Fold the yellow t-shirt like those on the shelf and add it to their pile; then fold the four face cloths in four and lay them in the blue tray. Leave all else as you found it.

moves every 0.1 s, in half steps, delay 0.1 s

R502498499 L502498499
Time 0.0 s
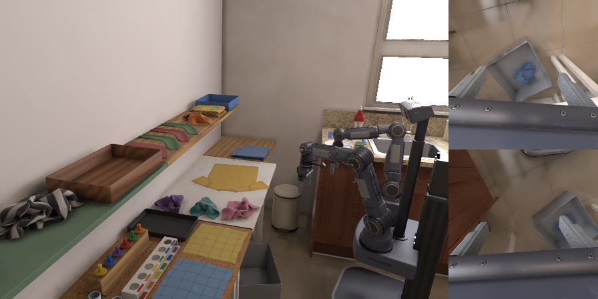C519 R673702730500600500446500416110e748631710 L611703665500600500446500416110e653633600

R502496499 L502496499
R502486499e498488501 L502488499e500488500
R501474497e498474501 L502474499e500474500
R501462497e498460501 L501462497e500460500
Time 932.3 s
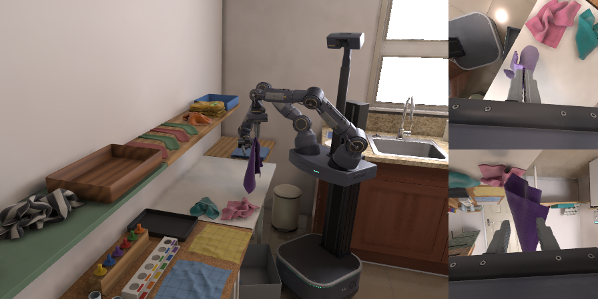C519 R540683744509540409599500510040e566587795 L547639700504598483402501482002e614578672

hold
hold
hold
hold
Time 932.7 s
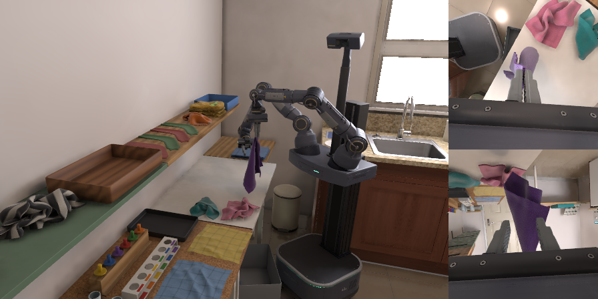C519 R540683744509540409599500510040e566587795 L547639700504598483402501482002e614578672

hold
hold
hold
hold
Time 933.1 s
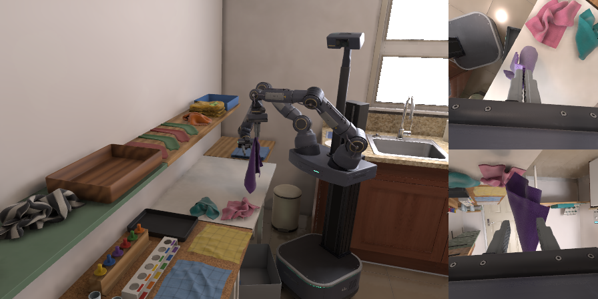C519 R540683744509540409599500510040e566587795 L547639700504598483402501482002e614578672

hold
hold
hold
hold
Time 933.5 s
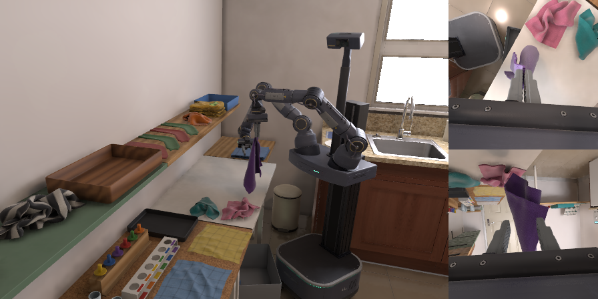C519 R540683744509540409599500510040e566587795 L547639700504598483402501482002e614578672

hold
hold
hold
R506500504500504500500 L505498502500488500500
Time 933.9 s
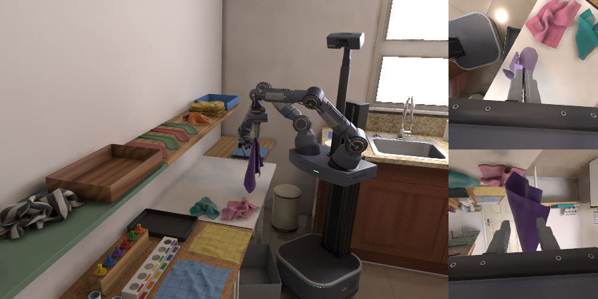C519 R540683744509540409599500510040e566587795 L547639700504598483402501482002e614578672

R509500507498508501500 L508498503500476500500
R510498509497510499500 L510500504499468503500
R509498507497510499500 L511500506501468502500
R508498508498512501500 L510498504500468500500
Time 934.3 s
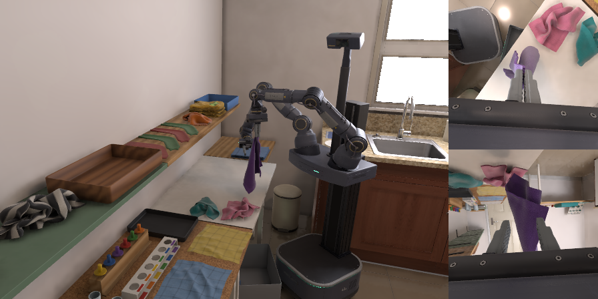C519 R541683746504539408600500505040e567586797 L548640701506598483406500466002e614578673

R508498509498510501500 L509498505500468500500
R508498509498510501500 L509500505500468500500
R508500509498510501500 L509498505500468500500
R509500507498510501500 L509498505500468500500
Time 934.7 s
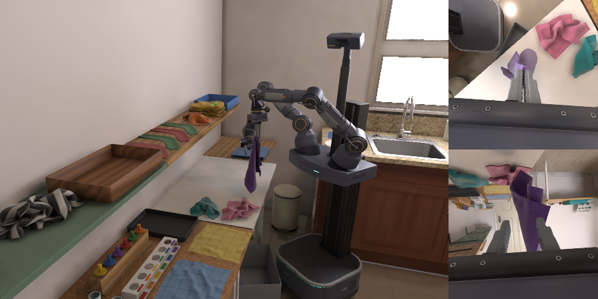C519 R542683748496538407600500496040e569586799 L549640702510598486417500444002e613578675

R509498507498510501500 L509498505500468500500
R510498509497510499500 L511498506500468500500
R508498509497510499500 L510498504500468500500
R508500509496510502500 L509498505500468500500
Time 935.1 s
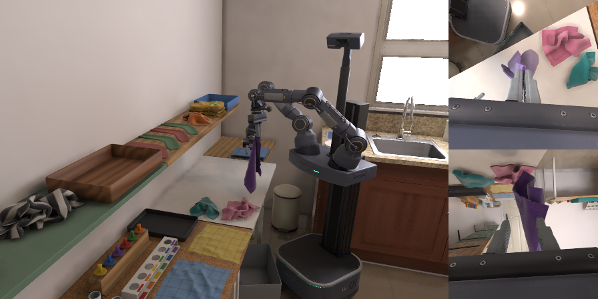C519 R544683750490536407599500489040e570586801 L550639703513598488433500426002e613578676

R509500507496510502500 L509498505500468500500
R509500507498510501500 L509498507500468500500
R509498505497510499500 L509498505501468502500
R506498493498510501500 L509498505501468502500
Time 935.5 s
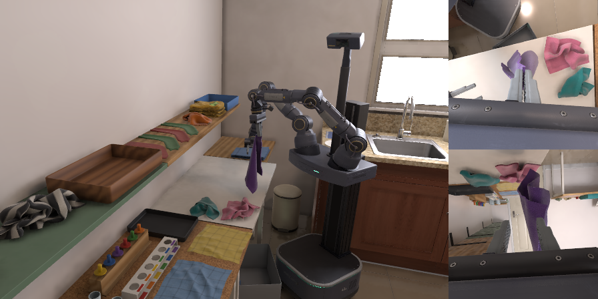C519 R545683751484535408598500483040e571586803 L551639704515598491448500414002e614578676

R503498477498510501500 L509498505500468500500
R502498469498510501500 L509500505500468500500
R502498469498508501500 L509500505500468500500
R503498466498508501500e505506513 L509498507500468500500
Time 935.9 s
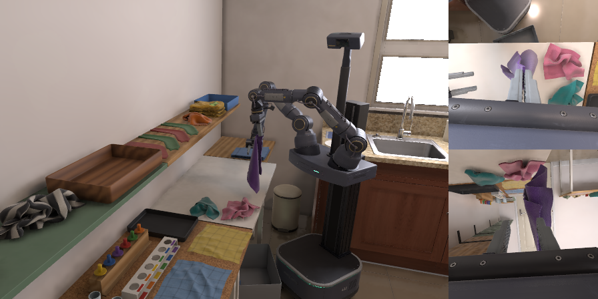C519 R545683747477533408597500476040e571587803 L552640706517598494469500405002e614577676

R503498466498508501500e524514540 L509498507500468500500
R504498468498510501500e540524563 L507498506500466500500
R504496468498510501500e547536575 L507498506501466502500
R504496468498508501500e552548580 L507498506501468502500e501496493
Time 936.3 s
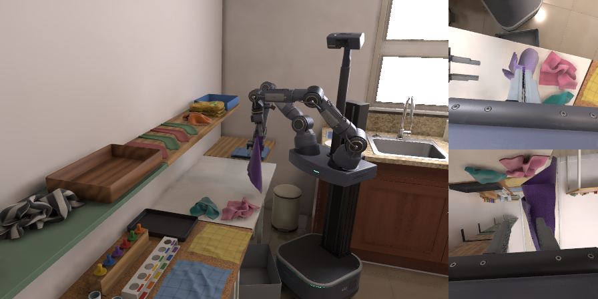C519 R545683739470531410595500469040e578591814 L553640707518598499495500400002e615577676

R503496471498508501500e549556575 L509498505500472500500
R501496482e534542549 L507500501500480500500
R501496491 L504498500
hold
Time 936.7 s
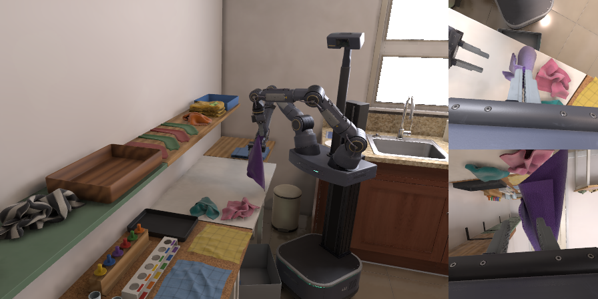C519 R545683736467531411594500465040e585599825 L554639708517598501509500400002e616575675

hold
hold
hold
hold
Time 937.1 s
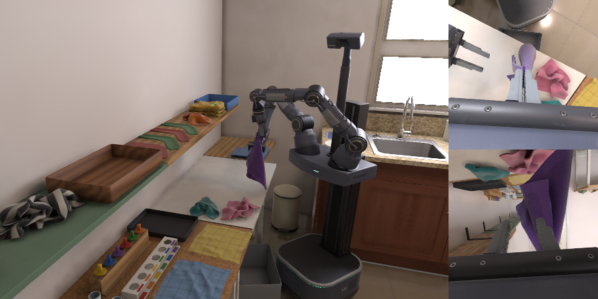C519 R545683735467531411594500466040e585599824 L554640708517598501509500400002e616576675

hold
L504498498
hold
hold
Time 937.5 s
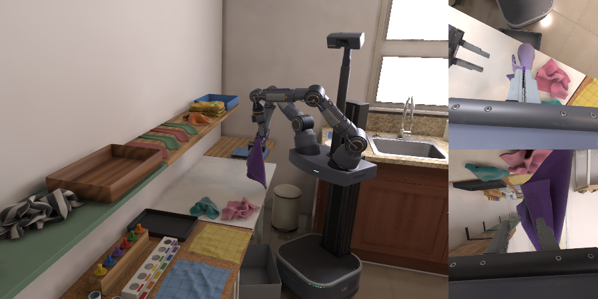C519 R545683735467531411594500466040e585599824 L554640708517598501509500400002e616575675

hold
hold
hold
hold
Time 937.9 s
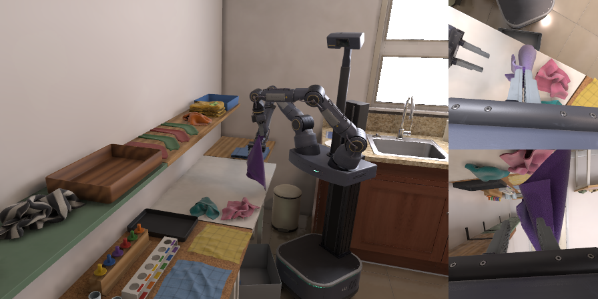C519 R545683735467531411594500466040e585599824 L554640708517598501509500400002e616575675

hold
hold
hold
hold
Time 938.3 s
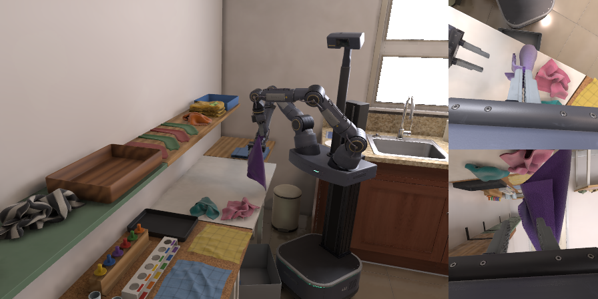C519 R545683735467531411594500466040e585599824 L554640708517598501509500400002e616575675

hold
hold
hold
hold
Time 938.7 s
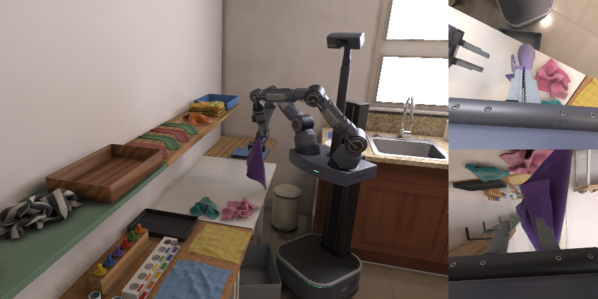C519 R545683735467531411594500466040e585599824 L554640708517598501509500400002e616575675

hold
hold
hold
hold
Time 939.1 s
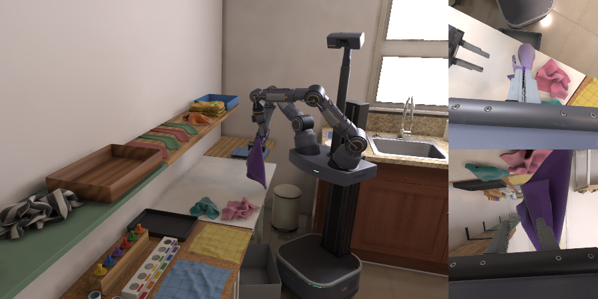C519 R545683735467531411594500466040e585599824 L554640708517598501509500400002e616575675

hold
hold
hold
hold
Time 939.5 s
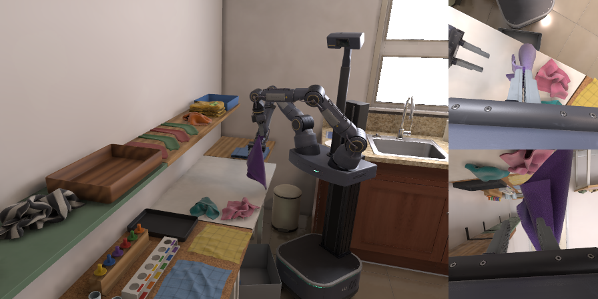C519 R545683735467531411594500466040e585599824 L554640708517598501509500400002e616575675

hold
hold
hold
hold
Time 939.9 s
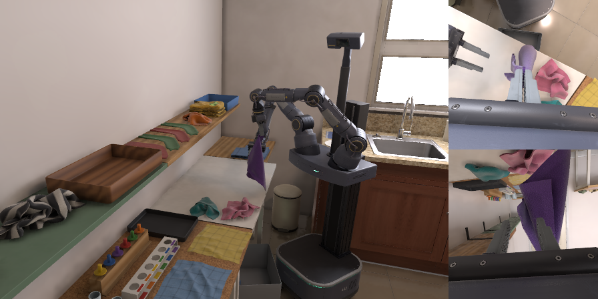C519 R545683735467531411594500466040e585599824 L554640708517598501509500400002e616575675

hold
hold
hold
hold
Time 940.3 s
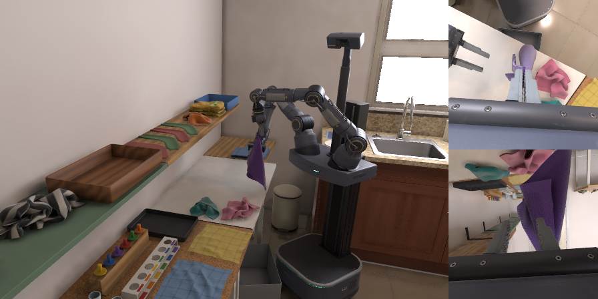C519 R545683735467531411594500466040e585599824 L554640708517598501509500400002e616575675

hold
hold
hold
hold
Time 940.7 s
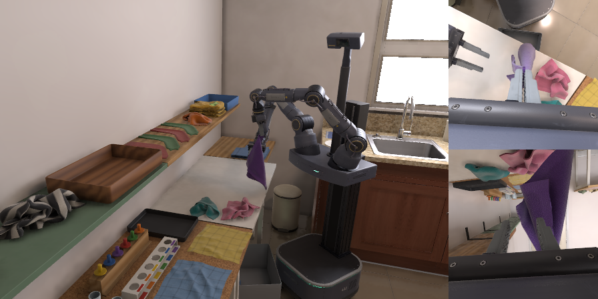C519 R545683735467531411594500466040e585599824 L554640708517598501509500400002e616575675

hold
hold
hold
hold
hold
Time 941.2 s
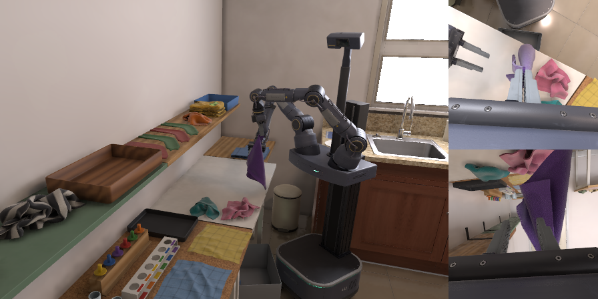C519 R545683735467531411594500466040e585599824 L554640708517598501509500400002e616575675

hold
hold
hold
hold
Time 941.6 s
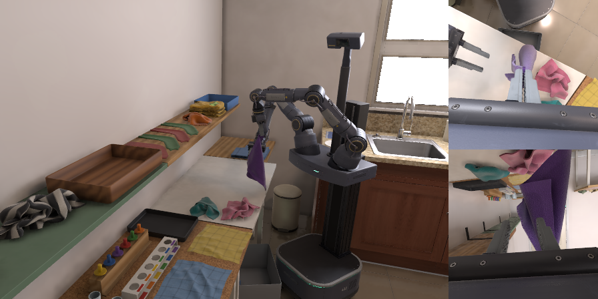C519 R545683735467531411594500466040e585599824 L554640708517598501509500400002e616575675

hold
R489500479504488500494
R475502456510478498488
R464502441512470497500
R468504444512472497500
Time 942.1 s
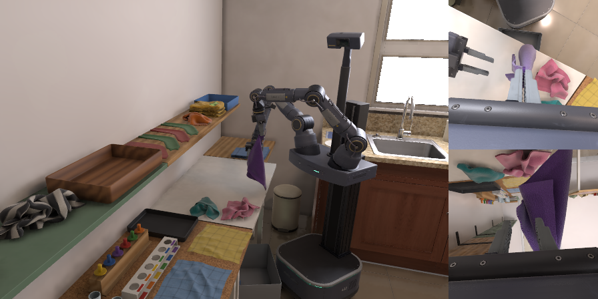C519 R540683728479535409598500478028e577597818 L554640708517598501509500400002e616575675

R479506457508482499500 L504498500
R492508466
R500510470
R498512470
